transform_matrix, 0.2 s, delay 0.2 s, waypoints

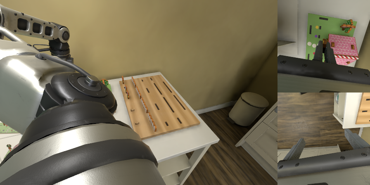R 401 46 347, 0 0 -100, 0 100 0, 110. L -27 669 200, -25 6 -97, 24 97 -1, 7. Base. Head 64 39. Camera 78 77 519, 34 70 -63, 90 -44 0
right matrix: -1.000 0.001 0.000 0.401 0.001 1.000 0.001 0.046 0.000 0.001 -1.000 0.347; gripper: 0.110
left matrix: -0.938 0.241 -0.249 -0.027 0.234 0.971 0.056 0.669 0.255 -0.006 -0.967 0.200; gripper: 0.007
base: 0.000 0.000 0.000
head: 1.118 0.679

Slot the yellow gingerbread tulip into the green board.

right matrix: -1.000 0.001 0.000 0.401 0.001 1.000 0.001 0.045 0.000 0.001 -1.000 0.348
left matrix: -0.941 0.227 -0.251 -0.062 0.221 0.974 0.052 0.664 0.256 -0.007 -0.967 0.160; gripper: 0.000
